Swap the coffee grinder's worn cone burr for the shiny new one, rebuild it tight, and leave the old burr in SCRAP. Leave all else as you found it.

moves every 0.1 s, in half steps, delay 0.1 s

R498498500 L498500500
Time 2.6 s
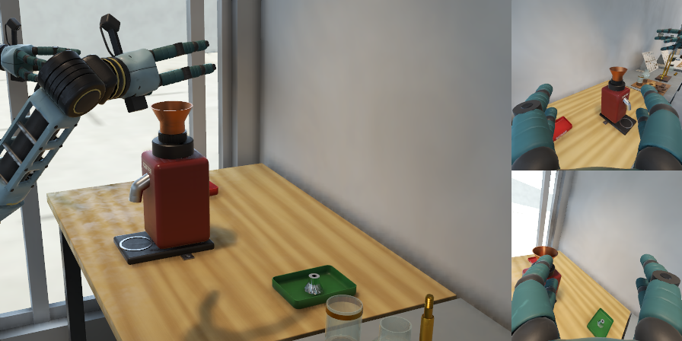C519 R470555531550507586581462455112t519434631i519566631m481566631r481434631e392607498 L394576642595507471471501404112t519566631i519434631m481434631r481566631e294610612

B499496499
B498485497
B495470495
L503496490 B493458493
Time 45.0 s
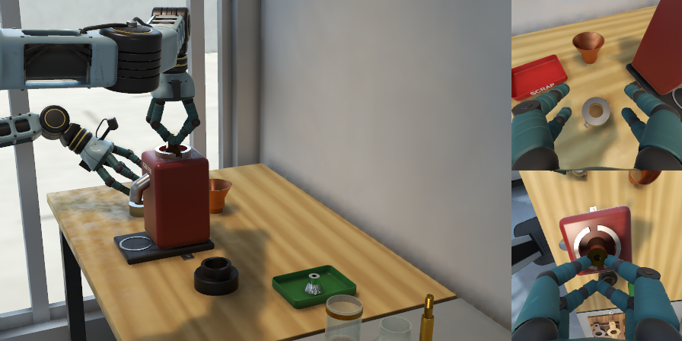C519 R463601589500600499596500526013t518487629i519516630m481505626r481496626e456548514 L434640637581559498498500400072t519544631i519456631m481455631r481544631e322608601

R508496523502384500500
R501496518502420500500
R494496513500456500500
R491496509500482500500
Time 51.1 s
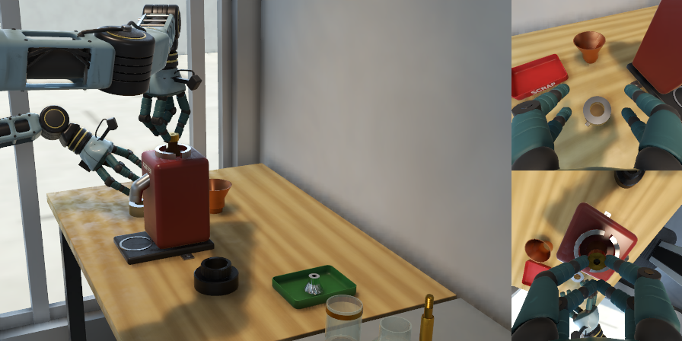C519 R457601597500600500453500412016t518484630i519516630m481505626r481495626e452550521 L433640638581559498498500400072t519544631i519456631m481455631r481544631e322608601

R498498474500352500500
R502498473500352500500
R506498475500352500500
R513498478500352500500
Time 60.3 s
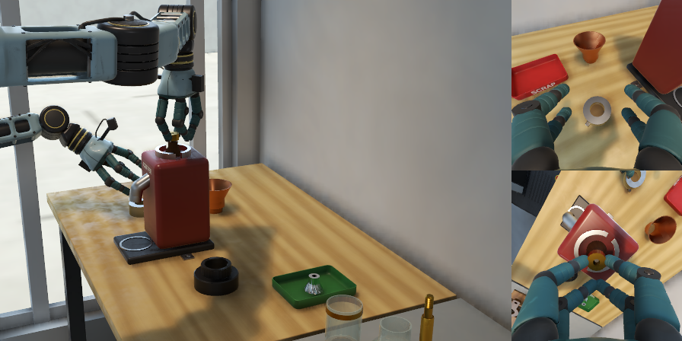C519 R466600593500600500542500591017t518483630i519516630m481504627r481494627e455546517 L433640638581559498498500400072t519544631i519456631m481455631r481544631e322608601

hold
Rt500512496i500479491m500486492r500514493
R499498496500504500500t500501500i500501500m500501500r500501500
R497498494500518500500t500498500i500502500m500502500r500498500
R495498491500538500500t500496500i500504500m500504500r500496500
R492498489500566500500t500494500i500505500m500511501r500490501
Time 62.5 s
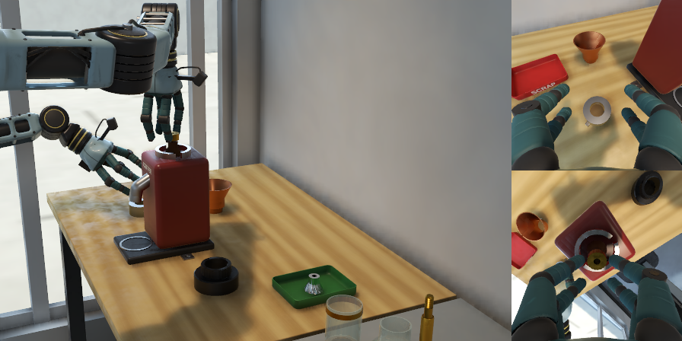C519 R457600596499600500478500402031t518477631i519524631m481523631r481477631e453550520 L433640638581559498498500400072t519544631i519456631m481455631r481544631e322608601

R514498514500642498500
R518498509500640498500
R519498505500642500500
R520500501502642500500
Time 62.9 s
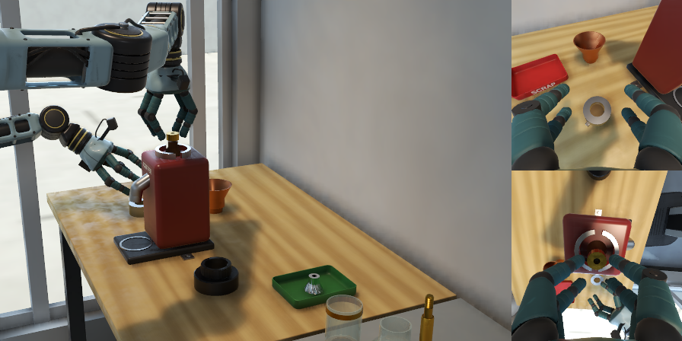C519 R460600599500600499409500458031t518477631i519524631m481523631r481477631e450550523 L433640638581559498498500400072t519544631i519456631m481455631r481544631e322608601

R522500497502642500500
R521498493500640500500
R521498489500638500500e498512502
R516498487500624500500
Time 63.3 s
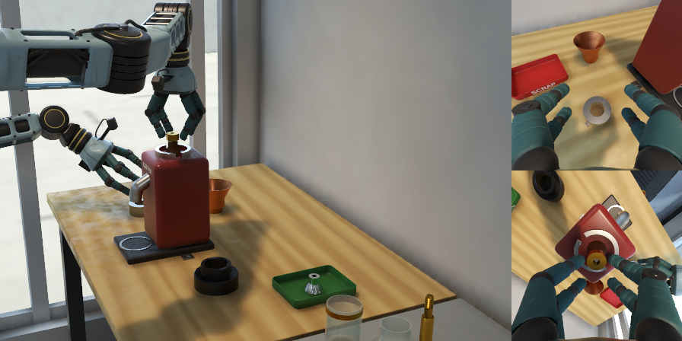C519 R463600599500600500404500528031t518477631i519524631m481523631r481477631e450550524 L433640638581559498498500400072t519544631i519456631m481455631r481544631e322608601

R512500486500606498500
R506500489500570500500
R501498492500536500500
R499498496
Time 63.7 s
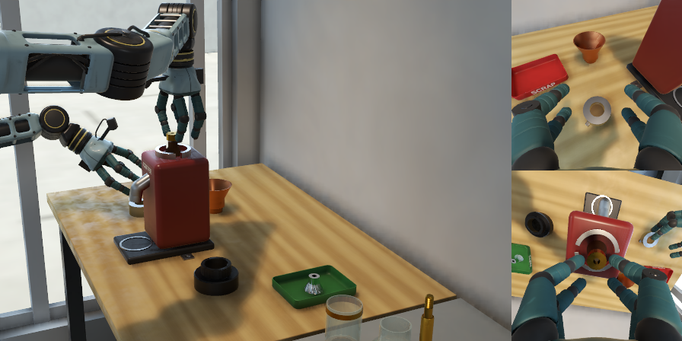C519 R465600598500600500440500580031t518477631i519524631m481523631r481477631e450552523 L433640638581559498498500400072t519544631i519456631m481455631r481544631e322608601

hold
hold
Rt500507500i500494500m500493500r500506500 Lt500494500i500505500m500505500r500494500
R497498496500498500500t500503499i500498499m500497499r500502499 Lt500488500i500511500m500512500r500488500
Rt500507498i500491498m500489497r500510497 Li500512500r500488500
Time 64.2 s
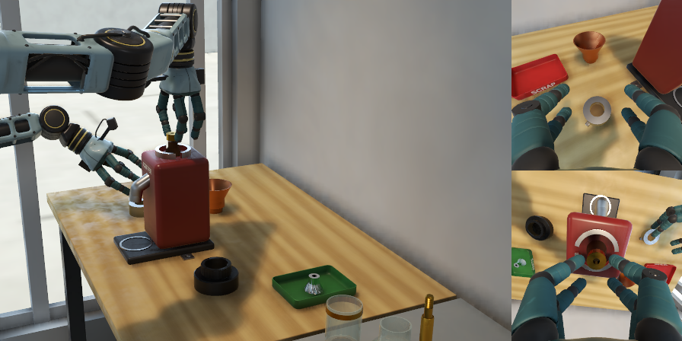C519 R465600598500600500444500583031t518477631i519524631m481523631r481477631e450552523 L433640638581559498498500400072t519544631i519456631m481456631r481544631e322608601

Rt500501500i500496500m500494500r500505500 Lt500488500i500512500m500512500r500488500
Rt500500501i500500501m500496501r500503501 Lt500490500i500512500m500512500r500489500
R498498498500496500500t500499500i500503500m500498501r500501501 Lt500496499i500506499m500506499r500494499
R496500501500472500500m500498501r500503501 Lt500496500i500504500m500504500r500496500
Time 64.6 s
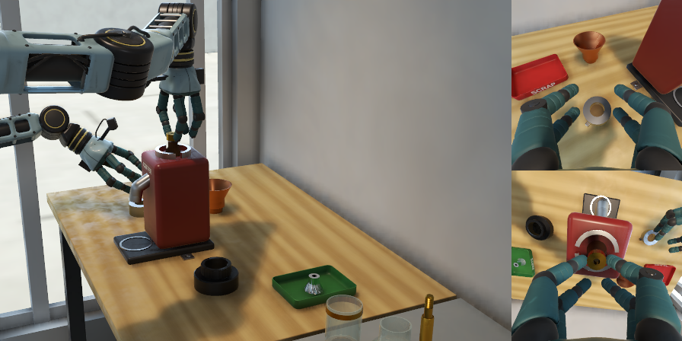C519 R465600598500600500444500583022t518481631i519519631m481514630r481484630e450552523 L433640638581559498498500400046t519531631i519468631m481468631r481532631e322608601

R493500505500442500500t500505498i500493498m500494498r500505498 Lt500495499i500506499m500506499r500494499
R487500508502406500500t500511497i500484495m500487494r500513495 Lt500489497i500515496m500515496r500485496
R483498509502378500500t500516494i500476491m500480489r500519490 Lt500497499i500505499m500505499r500495499
R479498505500360500500 Lt500502501i500498501m500498501r500502501
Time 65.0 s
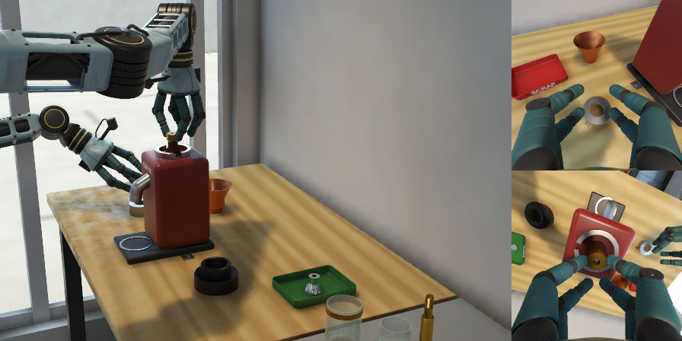C519 R464600599500600500423500564019t518482630i519518630m481509630r481489629e450551524 L433640638581559498498500400028t519522630i519478630m481477630r481523630e322608601

R476498504500354500500t500515494m500487493r500513493 Li500493502
R475498498500352500500
R475498494500352500500r500512494
R478498487500352500500 Lt500501500m500499500
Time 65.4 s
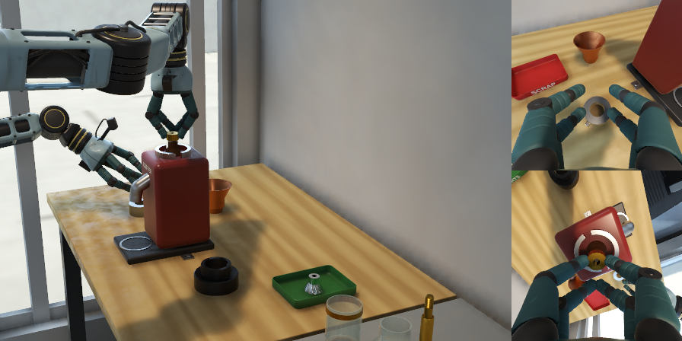C519 R461600600500600500401500488017t519483630i519517630m481504627r481493627e450550524 L433640638581559498498500400031t519524631i519477631m481476631r481523631e322608601

R479498483500352500500
R483498478500352500500
R486498476500352500500
R492498475500352500500
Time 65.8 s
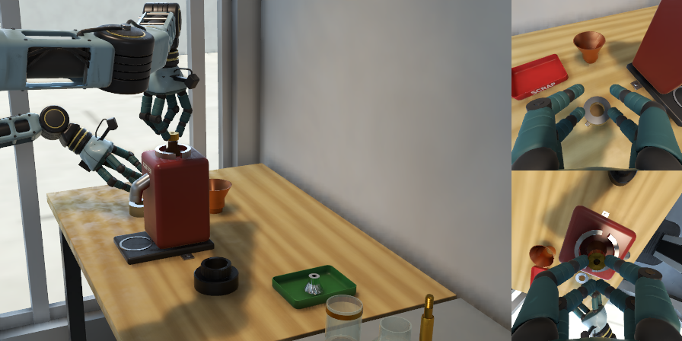C519 R458600598500600500444500417017t519483630i519517630m481504627r481493627e452550521 L433640638581559498498500400033t519525631i519476631m481475631r481524631e322608601

R496498474500352500500
R502498473500350500500
R506498475500350500500
R511498478500352500500
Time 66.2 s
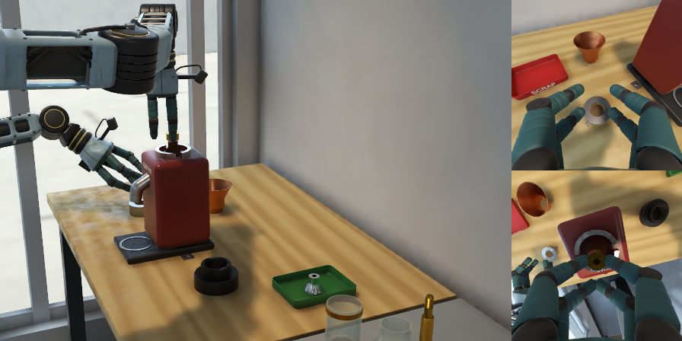C519 R457600594500600500516500401017t519483630i519517630m481504627r481493627e454549517 L433640638581559498498500400033t519525631i519476631m481475631r481524631e322608601

R515498480498352500500
R518498485498352500500
R521498489498352500500
R521498495500352500500
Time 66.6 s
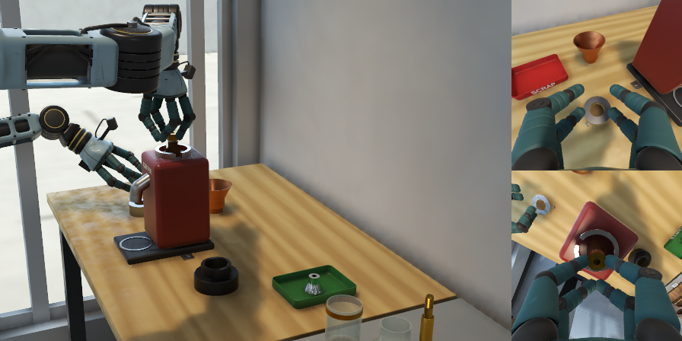C519 R459600591500600500590500457017t519484630i519517630m481504627r481493627e456548514 L433640638581559498498500400033t519525631i519476631m481475631r481524631e322608601

R522498499500352500500
R523498505500350500500
R520498509500354500500
R516498510500368500500
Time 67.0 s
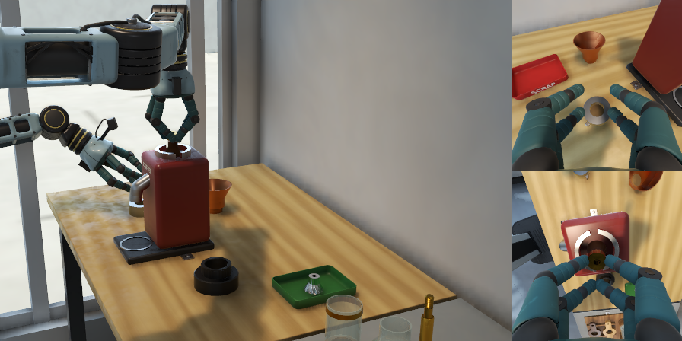C519 R463600591500600500591500540017t519484630i519517630m481504627r481493627e456547514 L433640638581559498498500400033t519525631i519476631m481475631r481524631e322608601

R512496510500390500500 L500496498
R505488507500426500500 L501480494500502500500
R502480502 L506458489500506500500
R499472496 L511430482500512500500
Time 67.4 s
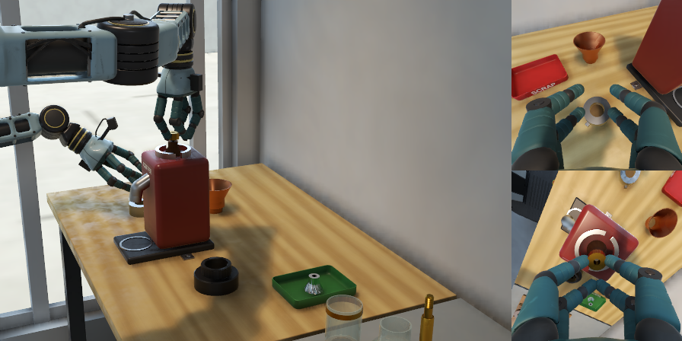C519 R466599593500600500547500588017t519484630i519517630m481504627r481493627e455546517 L434639638581559498498500400033t519525631i519476631m481475631r481524631e322608601

R499468490 L520404471500518500500
R496470472 L528386457500522500500
R492478447 L536378444500524500500
R487496413t500514495i500478491 L542378429500524500500
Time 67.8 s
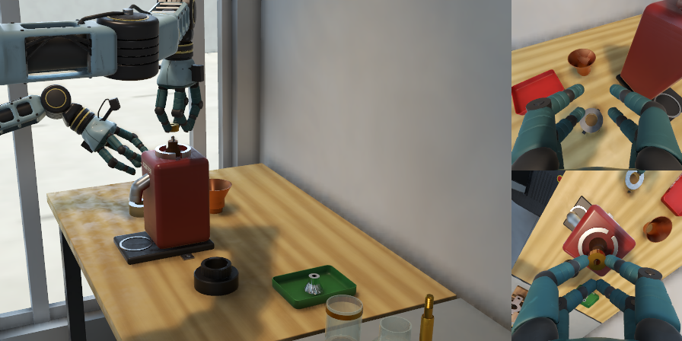C519 R466595592500600500541500591017t519484630i519517630m481504627r481493627e455544516 L437625634580559491489500401033t519525631i519476631m481475631r481524631e324606605

R485514385500502500500 L546382418500524500500
R480540369 L551392407500524500500
R478564366 L555404399500524498500
R477588372498502502500 L559418394500524498500
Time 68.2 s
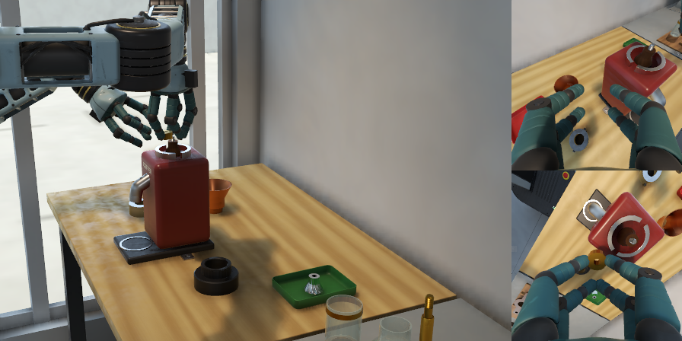C519 R464596576501600501542499591017t519484630i519517630m481504627r481493627e462545499 L444606621578559481476500403033t519525631i519476631m481475631r481524631e334604610

R476604382 L557432394500526498500
R476616394 L550452405500524500500
R475624405 L543470421500522500500
R477632416 L530490445
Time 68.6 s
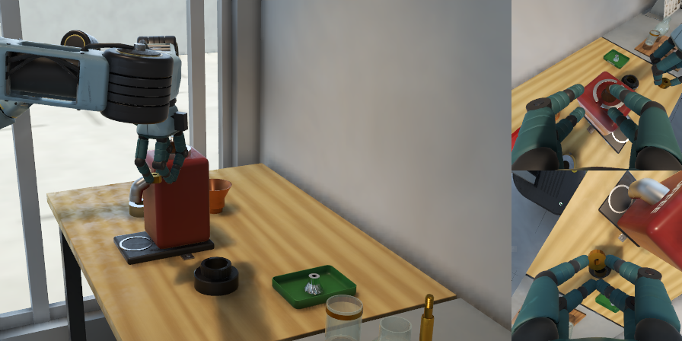C519 R461610558501600500542499591017t519484630i519517630m481504627r481493627e463552479 L453595606576559471464500407033t519525631i519476631m481475631r481524631e348601611

R478634424500502500500 L521506464500508498500
R480632436 L517526479
R482626446 L518540485
R486608460 L519544489
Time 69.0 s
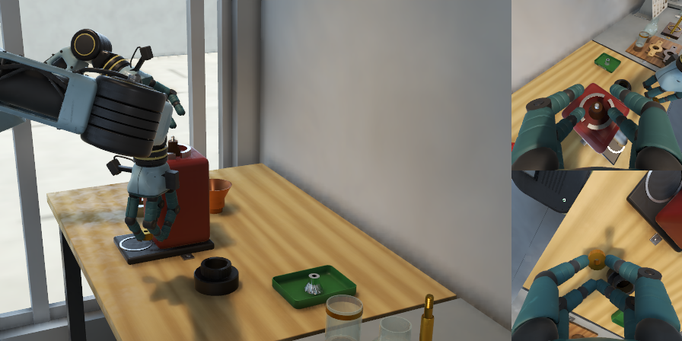C519 R458635543500600500543500590017t519484630i519517630m481504627r481493627e460560469 L459594596573559465457500410033t519525631i519476631m481475631r481524631e353600609

R488590472 L515540492
R491568483 L509526495
R495552493
R496538499
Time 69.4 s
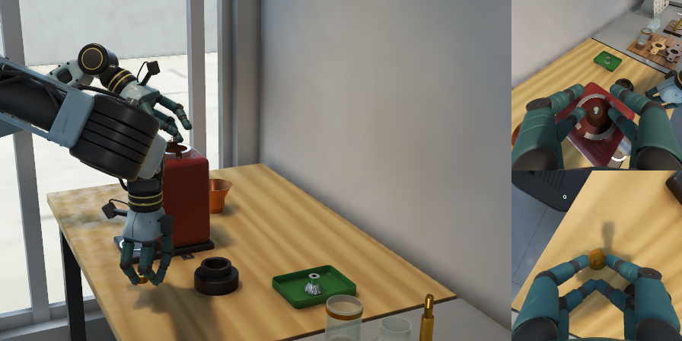C519 R456652537500600500543500590017t519484630i519517630m481504627r481493627e458565467 L463601594573559465456500410033t519525631i519476631m481475631r481524631e353601607

R496528499
R498516500
hold
hold
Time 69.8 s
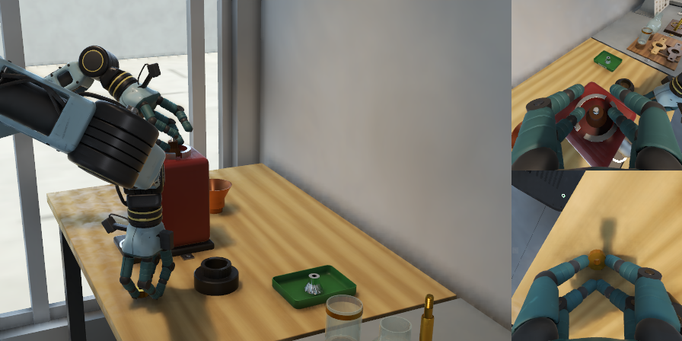C519 R456657537500600500543500590017t519484630i519517630m481504627r481493627e458568468 L463601594573559465457500410033t519525631i519476631m481475631r481524631e353601606

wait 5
R498498502
hold
hold
Rt500513495i501478490
